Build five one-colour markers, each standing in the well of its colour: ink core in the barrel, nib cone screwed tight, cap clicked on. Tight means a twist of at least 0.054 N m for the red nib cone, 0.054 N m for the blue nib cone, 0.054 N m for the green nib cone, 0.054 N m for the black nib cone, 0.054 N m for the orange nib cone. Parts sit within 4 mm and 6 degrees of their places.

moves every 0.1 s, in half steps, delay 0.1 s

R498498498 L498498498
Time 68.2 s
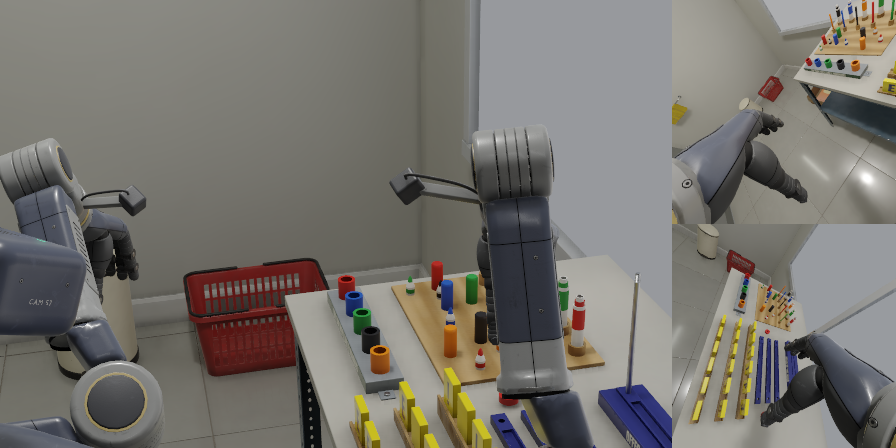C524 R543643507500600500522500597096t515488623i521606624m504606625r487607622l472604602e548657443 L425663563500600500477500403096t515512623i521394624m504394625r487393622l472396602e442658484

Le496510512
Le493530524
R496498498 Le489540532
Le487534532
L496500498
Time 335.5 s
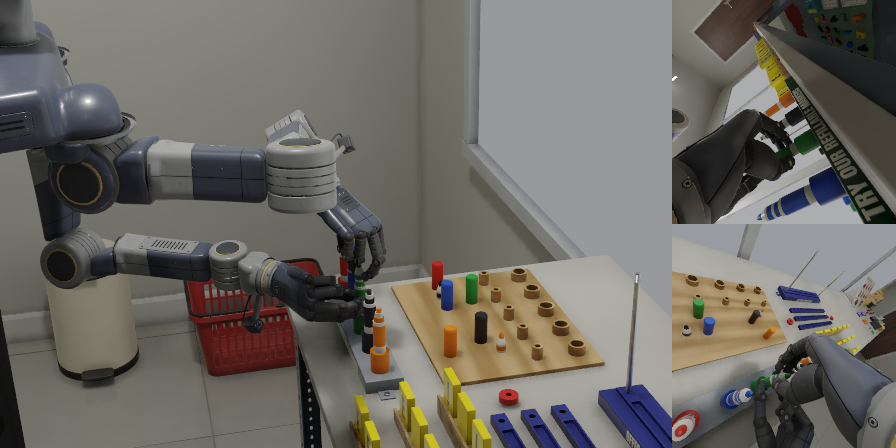C524 R507696641501600500581499441018t517531623i524564625m506564625r490541561l479539555e487633582 L505711640600505508492500600012t515467625i523440625m506439625r490457556l478458551e379709687

R496470500500424502500t499495501m500503500r500500502l500500502e468476425
R496468500500426502500t499500500r500500502e462486421
R498472500500454500500t500502500r500500502l501500502
R498476502r500500502 Lt502481493i499512495
R496486504500498500500
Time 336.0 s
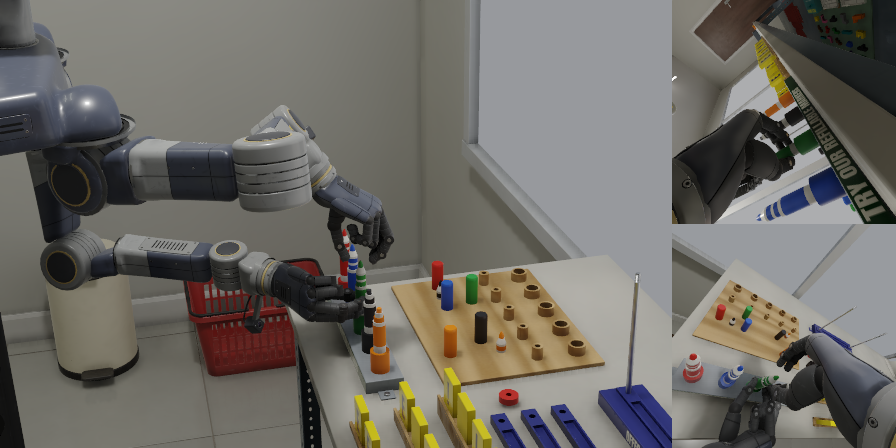C524 R506689641500600500600500493029t515525624i523569626m506569625r490541565l479539559e479624566 L505711640600505508492500600012t515467625i523440625m507439625r490457556l478458551e379710687

Rl500500501
hold
hold
hold
R498498500
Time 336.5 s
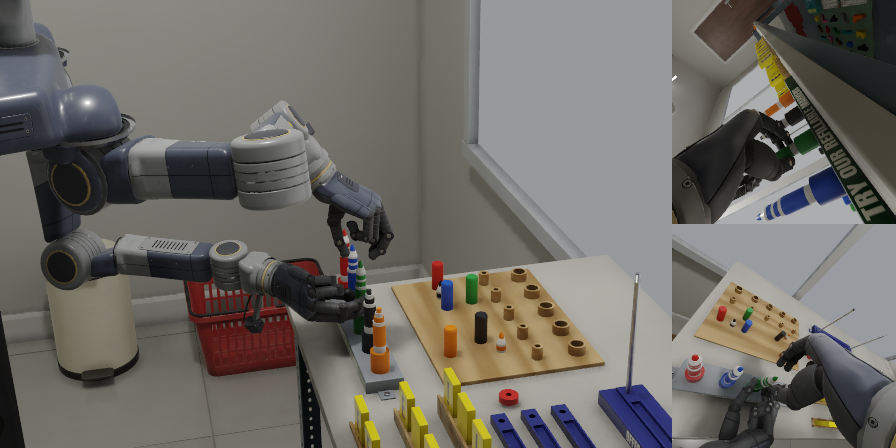C524 R506688641500600500600500493029t515525624i523569626m506569625r490541566l479539560e479623565 L505711640600505508492500600012t515467624i524440625m507439625r490457556l478458551e379710687

R498498500
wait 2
Rt500499500i500502500m500499500
Rt500491502i499511502m499492496
Rt500478502i496524502m499478478
Rt501469499i496531498m499478463
Rt500473497i494524496m500488461
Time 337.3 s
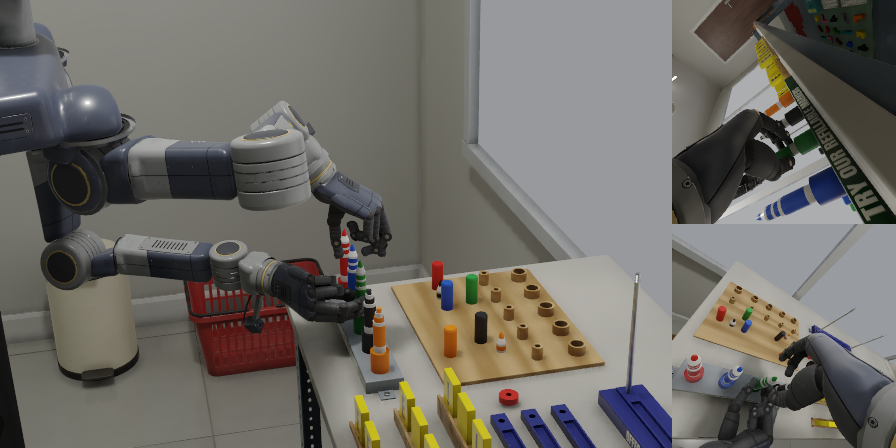C524 R506688641500600500600500493045t515510627i521588628m505552610r490541566l479539560e478623565 L505711640600505508492500600012t515467624i524440625m507439625r490457556l478458551e379710687

Rt500484497i495513496m501496473
Rt500493498m501499488
Rm501499495
hold
hold
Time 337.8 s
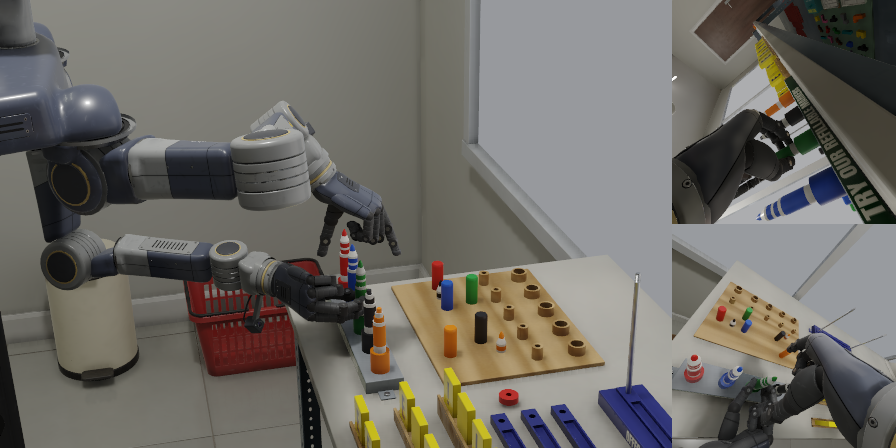C524 R506688641500600500600500493072t515488623i515606624m506544575r490541566l479539560e478623565 L505711640600505508492500600012t515467624i524440625m507439625r490457556l478458551e379710687

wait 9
Li498511496m499508496
hold
hold
hold
hold
hold
hold
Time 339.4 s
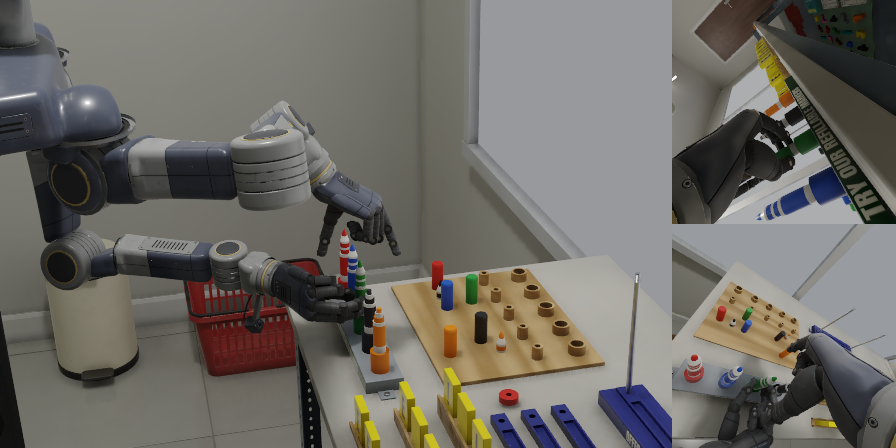C524 R506688641500600500600500493072t515488623i515606624m506544575r490541566l479539560e478623565 L505711640600505508492500600012t515467624i525440625m506440625r490457556l478458551e379710687

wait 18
Ri501500500m499500504
Ri504500500m499503521
Ri507500501m498525542
Ri507500500m500548542
Rm501556526
Ri502500500m502535507
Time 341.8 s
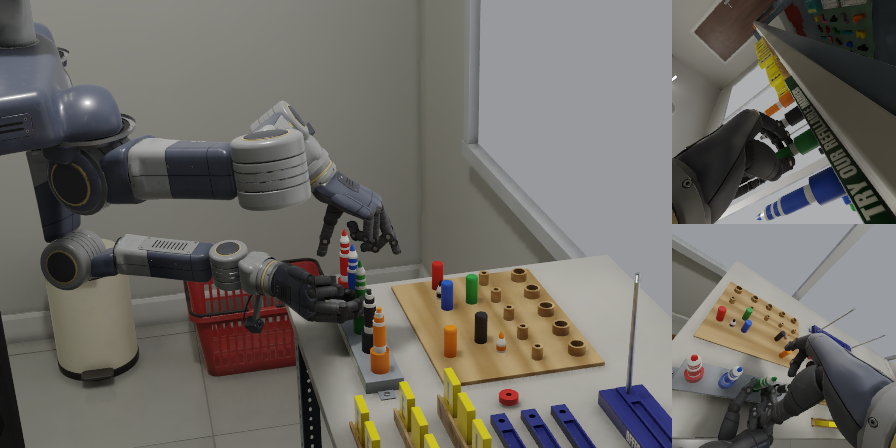C524 R506688641500600500600500493084t515488623i522606624m504567617r490541566l479539560e478623565 L505711640600505508492500600012t515467624i525440625m506440625r490457556l478458551e379710687

Rm501518500
hold
hold
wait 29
Lt501481493i497512496m500507497
hold
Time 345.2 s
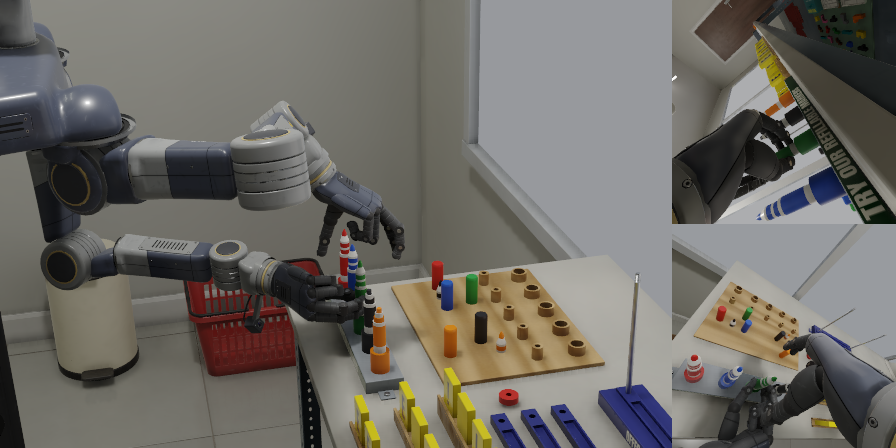C524 R506688641500600500600500493096t515488623i524606624m506606625r490541566l479539560e478623565 L505711640600505508492500600012t515467624i525440625m506440625r490457556l478458551e379710687

hold
hold
hold
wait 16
R511502518500492500500t500514501i500487501m500490500 L498498502500502500500t501490497i499506498m500504498
R527508537500484500500t500517501i500484501m500487500 L496498502t501500500i500501500m500501500
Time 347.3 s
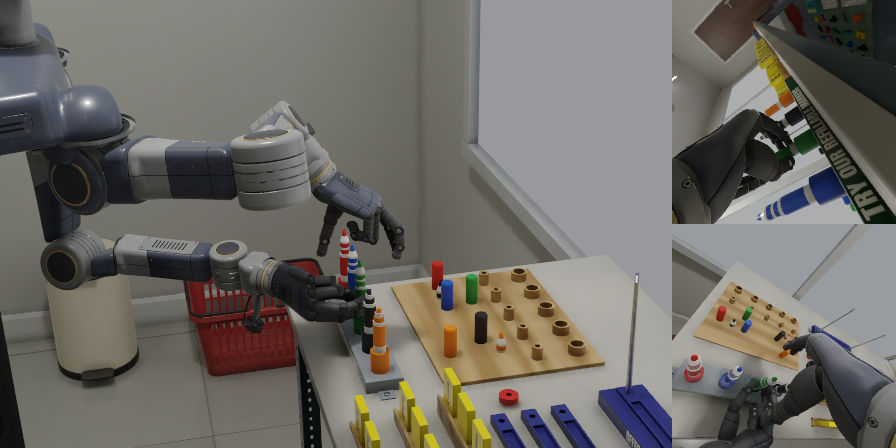C524 R507688641500600500600500494096t515488623i524605624m506606625r490541566l479539560e478623565 L505711640600505507493500600012t515467624i523440625m506439625r490457556l478458551e379710687

R544518557500476500500t500515501i500486501m500487501e521518535 L496498502500502500500t500501500i500498500m500499500
R554528572500470500500t500513500i500488500m500487500e525524545 Lt500502500i500497500m500497500
R558534576500468498500t500513500i500488500m500488500e523526547 L498500502500502500500t499503500i500496500m500496500
R560536576502468498500t500512500i500489500m500488500e521530549 L492500500500504500500t500508500i500492500m500492500r500501502l500501501
R558536576502468500500t500510500i500489500m500488500e520534553 L470496499500500500500r500500504l501502505
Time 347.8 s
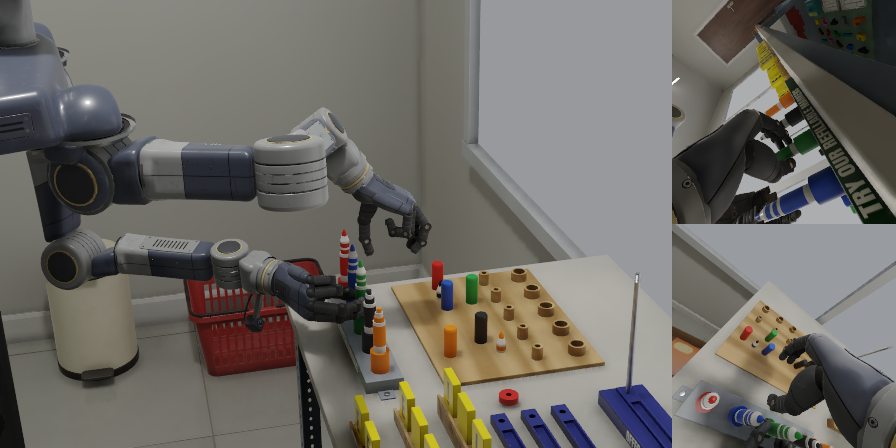C524 R521696659500600499598500520054t515513624i524580625m506583625r490541566l479539560e484629575 L505711640600505505495500600020t515471625i524436626m507435625r490457556l478458551e379710687

R558536576500468498500t500503500i500495500m500490500e516534558 L448494494i500495500r500501504l500501504
R556540574500470498500t500502500i500496500m500495500e516538562 L439496482500496500500r500503504l501502504e479504519
R554544570502470498500t500502500m500497500e512540564 L447494470r500502504l500501504e473504519
R544542555502476498500t500499500m500499500 L471494453r500501505l500500504e494500496
R529536535502484498500t500506499i499496499m500496499r500500499l500500499 L496496440
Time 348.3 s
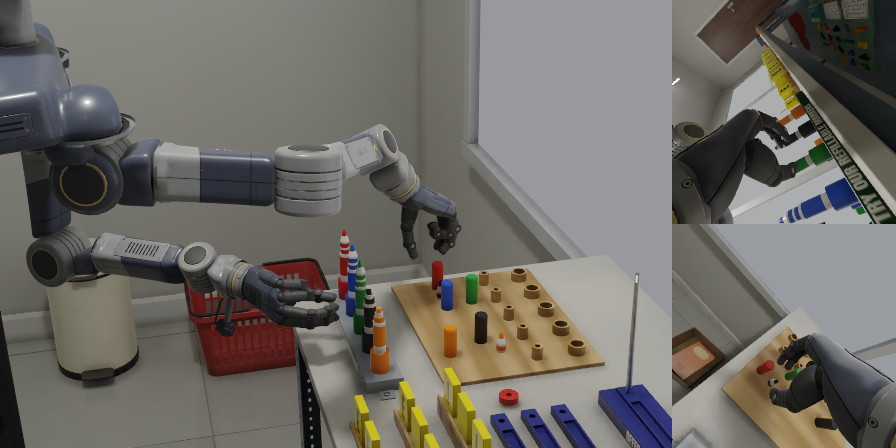C524 R538707679500600499588501547037t515520624i524572626m506572625r490541566l479539560e489638591 L493711635600506507493500600033t515477625i524429626m507430625r490460563l478461557e372711693

R513522518t500502500i500499500m501500500r500499500l501500500 L514498444
R502506508t500506499i500497499m500497499l500500499 L521500457l501500501
R498498502500500500500t500499500i500502500m500502500l500500501 L513498478
hold
Rt500498501m500502501 L496498502500500500500
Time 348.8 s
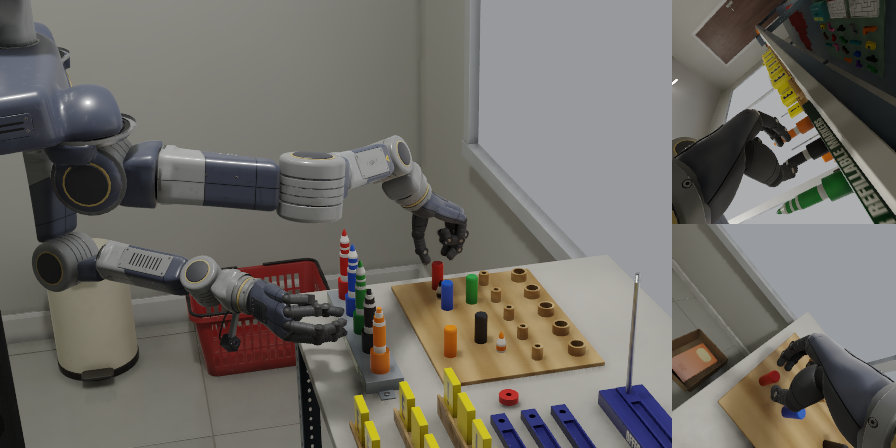C524 R541711682500600500586500551032t515523624i524570625m506571625r490540566l479539560e489642597 L496711624600506507493500600033t515477625i524429626m507430625r490460566l479461560e376710684

hold
hold
R498508502t500504500i500497500m500496500
R498518504500498498500t500506500i500496500m500495500
R496524504t500506500m500495500
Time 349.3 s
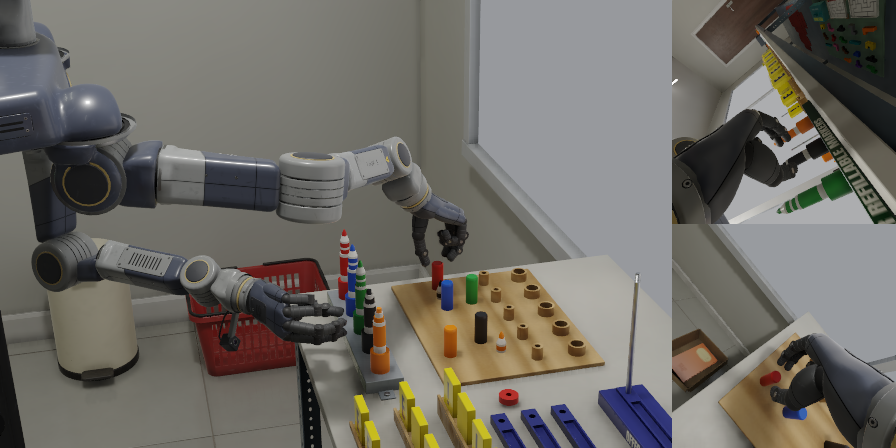C524 R541713682500600500586500552031t515524625i523570625m506570625r490540566l479539560e489643597 L496711624600506507493500600033t515477625i524429626m507430625r490460566l479461560e376710684

R496524502500500500500t500505500i500496500m500495500
R498520500t500505500i500496500m500495500
R498512500t500504500i500496500m500495500
Rt500505500i500496500m500495500
Rt500505500i500496500m500494500
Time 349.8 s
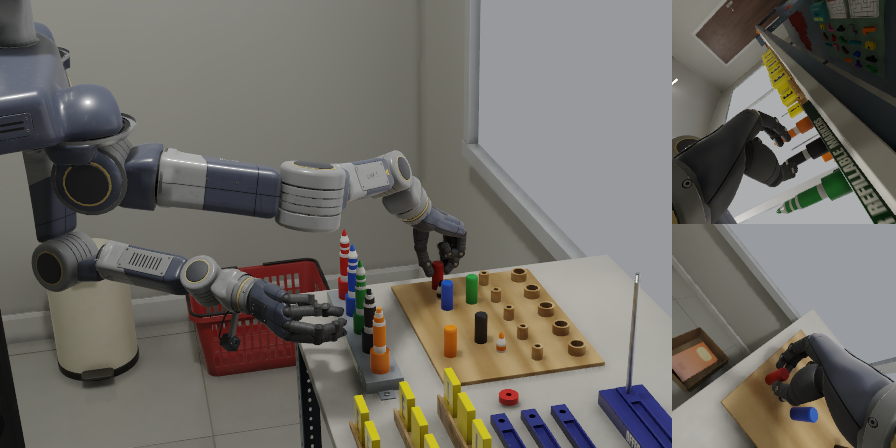C524 R541718683500600500585500552017t515532625i523564625m506562626r490540566l479539560e489647598 L496711624600506507493500600033t515477625i524429626m507430625r490460566l479461560e376710684

Rt500500499i500496500m500500499
Rt500506498i500499499m500497498l500500499
Rt501512496i499497499m500495497r500501498l501500497
R498500502t501514496m500494498r500500497
Ri499495499r500500497l501501497
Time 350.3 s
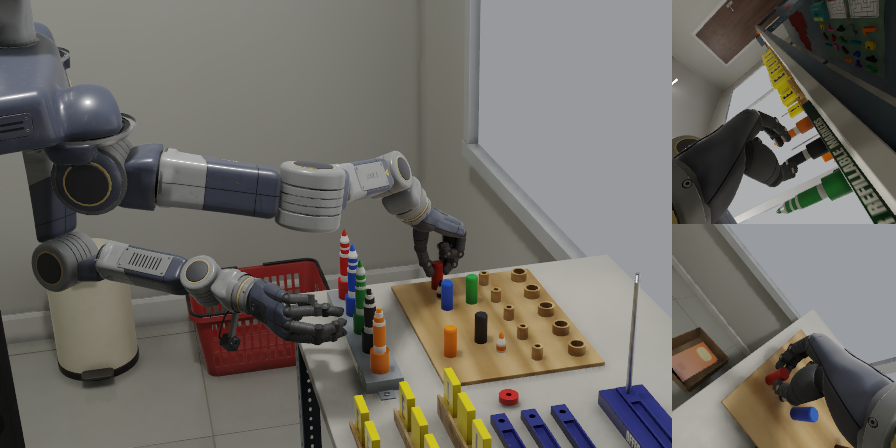C524 R541718683500600500585500552014t515533624i524563625m507561625r490540565l479539558e489647598 L496711624600506507493500600033t515477625i524429626m507430625r490460566l479461560e376710684

R496494500m499493497r500500497l501500497
R490474498i499494498r500500497l501500498
R478450495r500500497l500500498e501468480
R456432487e501454468
R435424482r500501497l500500498e499450458
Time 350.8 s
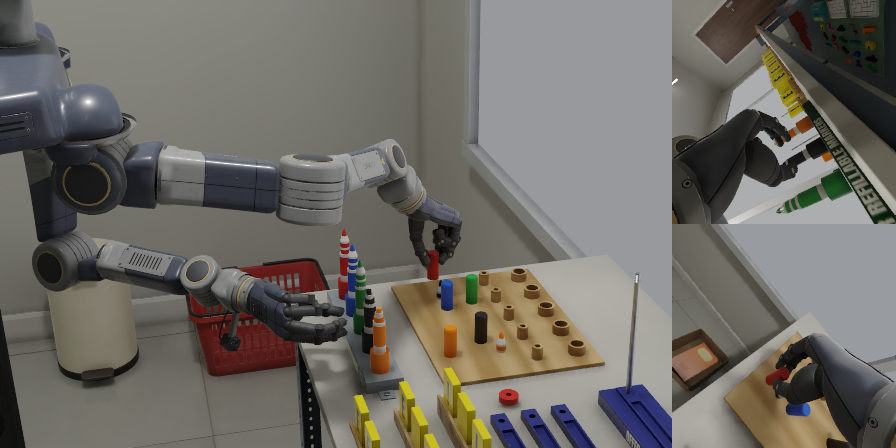C524 R537711682500600500585500552013t515534624i523562625m506560625r490540560l479539554e489643596 L496711624600506507493500600033t515477625i524429626m507430625r490460566l479461560e376709684

R423422480502500500500t501513496l500501498e495452456
R419424478e491452456
R419426476r499501498l500501499e489452460
R417428476i499494498l500501499e487454464
R415434478500500500500e487460470
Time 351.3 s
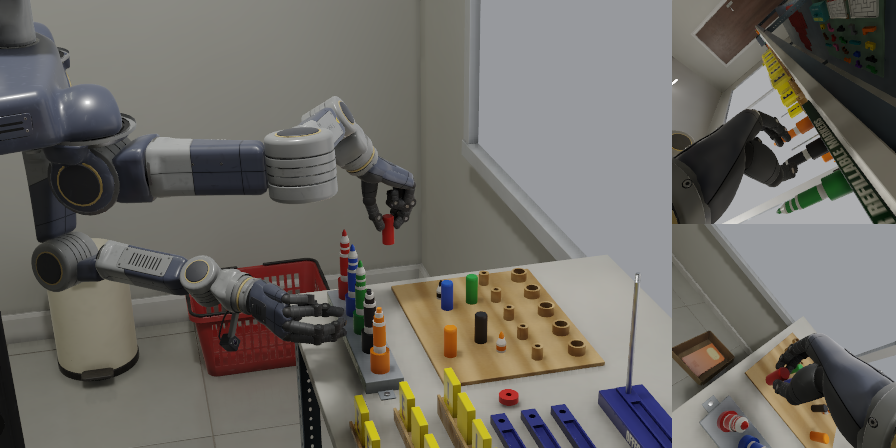C524 R517690676501600501585498552013t515534624i523562625m506560625r490541557l479541552e487629584 L496711624600506507493500600033t515477625i524429626m507430625r490460566l479461560e376710684

R419444478r500502499l500501499e487464474
R439468484e491478482
R462492491500500502500e496492492
R478502497
R490502498
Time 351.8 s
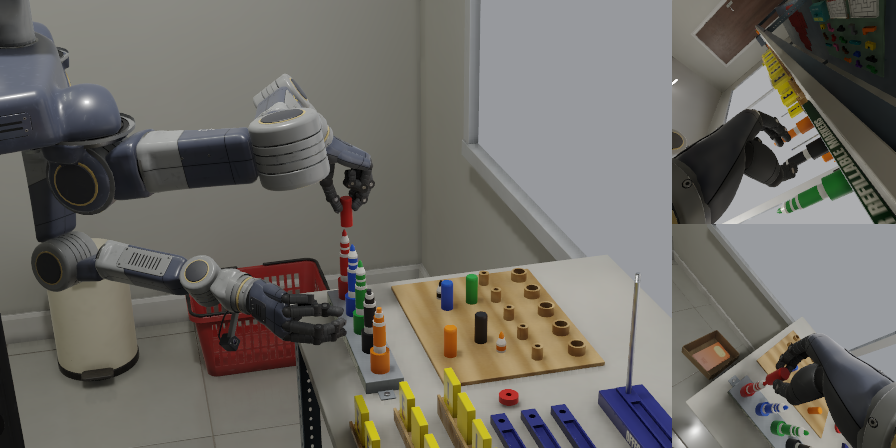C524 R501681671501600502585498552013t515534624i523562625m506560625r490543556l478542551e484622578 L496711624600506507493500600033t515477625i524429626m507430625r490460566l479461560e376709684

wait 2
R496498502
hold
R496500502
R496510502
R494520500500500498500
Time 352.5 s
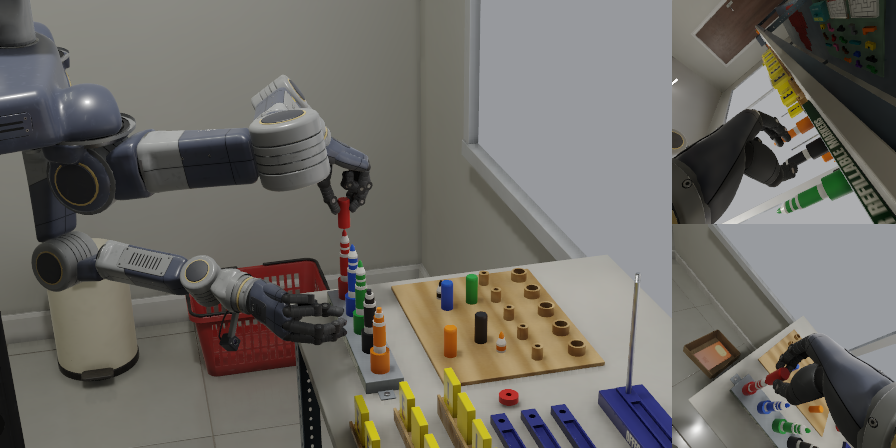C524 R500682671501600502586498552013t515534624i523562625m506560625r490543556l478542551e484622578 L496711624600506507493500600033t515477625i524429626m507430625r490460566l479461560e376709684

R496526500
R496530502
R496530502
R498526500e502510504
R498522500
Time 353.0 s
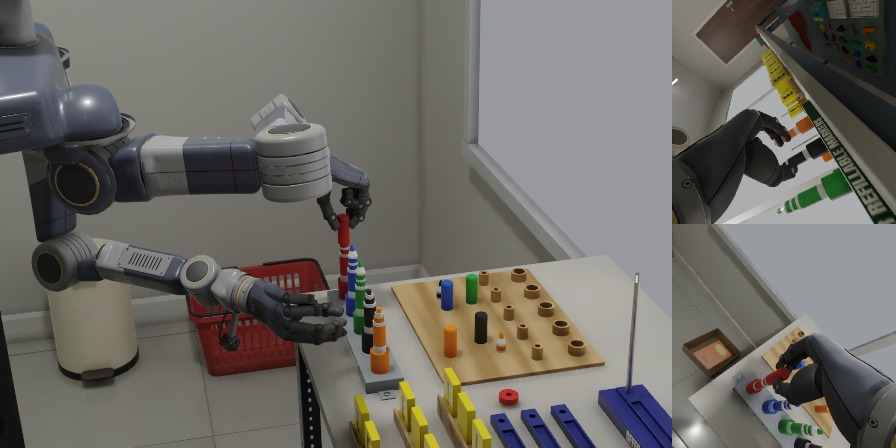C524 R500690671501600502585498552013t515534624i523562625m506560625r490543556l478542551e485626578 L496711624600506507493500600033t515477625i524429626m507430625r490460566l479461560e376709684

R496518502
R496510502t500513496m500494498
hold
hold
Rt500510497i500495498m500495498
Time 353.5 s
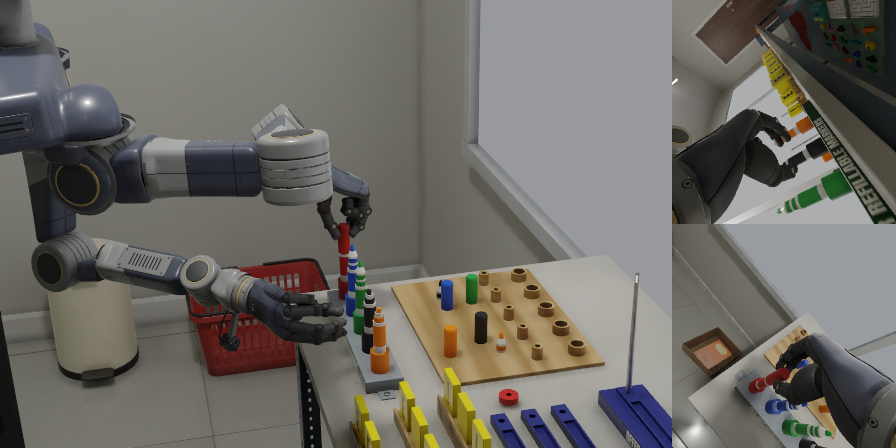C524 R500693671501600502585498552013t515534624i523562625m506561625r490543556l478542551e485628579 L496711624600506507493500600033t515477625i524429626m507430625r490460566l479461560e376710684

R498498500500502500500t500503499i500498499m500498499
Rt500499500i500501500m500501500
R498494502500502500500t500498500i499503500m500502500
R498474502t501497500i500504500m500503500
R500454500500504498500t501496500i500504500m500504500
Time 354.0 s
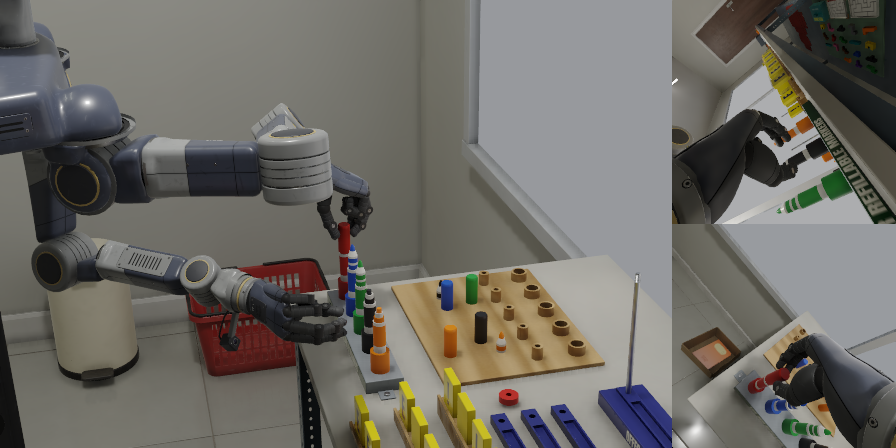C524 R500692671501600502586498551017t514531624i523564625m506563625r490543556l478542551e485628579 L496711624600506507493500600033t515477625i524429626m507430625r490460566l479461560e376710684

R514456498498512498500t500491500i500507501m500508500r500498504l500498504
R532474495498522500500i500505501m500507500r500499504l500499503e500478514
R556500492500536502500t500495500r500498507l501498506e505492522
R574524490500548502500r500500504
R578542490500550500500r500500503l500500503
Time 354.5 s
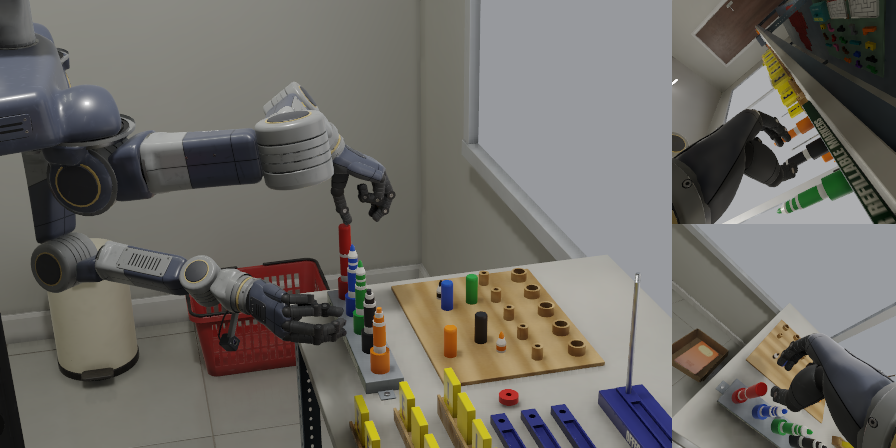C524 R510686669501600501595499530034t515523624i523571626m506571625r490541562l478539556e486623582 L496711624600506507493500600033t515477625i524429626m507430625r490460566l479461560e376710684

R578550490500550500500r500500502l500500502
R576552490498550500500r500500502e513534550
R574554490498548500500e509530550
R572556490500546498500r500499501l501500501e510538554
R566556490500544500500r500499501e504542552
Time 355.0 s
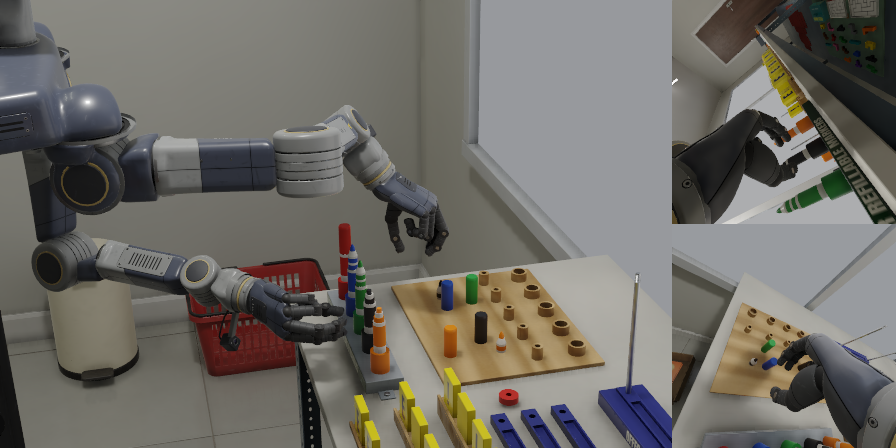C524 R532701666500600500598500483034t515522624i523571626m506571625r490541565l478539559e489632594 L496711624600506507493500600033t515477625i524429626m507430625r490460566l479461560e376709684

R550548493500534500500e501534546
R532538495500522498500
R516520498500512498500
R504506500
hold
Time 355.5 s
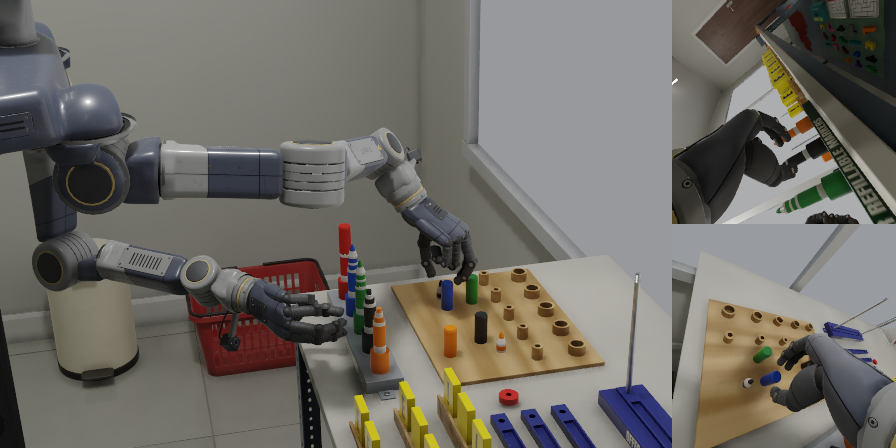C524 R543712664500600500591500460034t515522624i523571626m506571625r490540566l479539559e490640604 L496711624600506507493500600033t515477625i524429626m507430625r490460566l479461560e376709684

hold
hold
R498506502t500505500i500494500m500495500
R498516502
R498522500i500494500m500495500
R498524500t500504500i500494500m500495500
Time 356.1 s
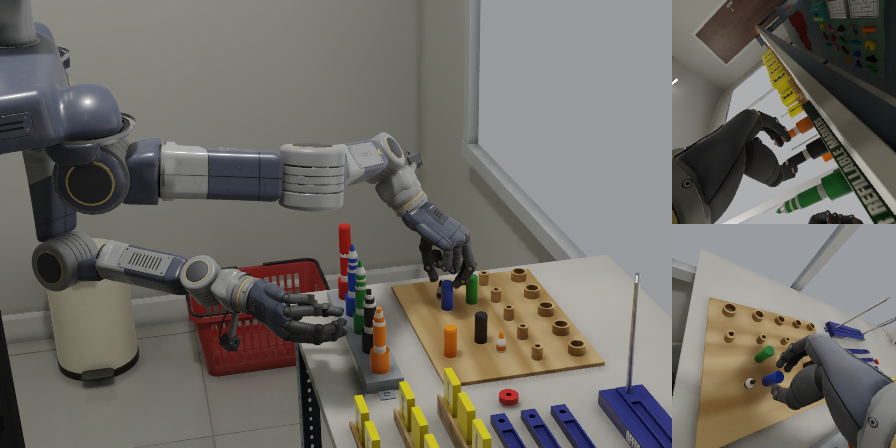C524 R543714664500600500592500460025t515526624i523566626m506567625r490540566l479539559e489642604 L496711624600506507493500600033t515477625i524429626m507430625r490460566l479461560e376709684

R498518500t500504500i500494500m500495500
R498512500t500504500i500493500m500495500
Rt500504500i500493500m500495500
Rt500499500i500493500m500499500
Rt500505499i500497499m500498499
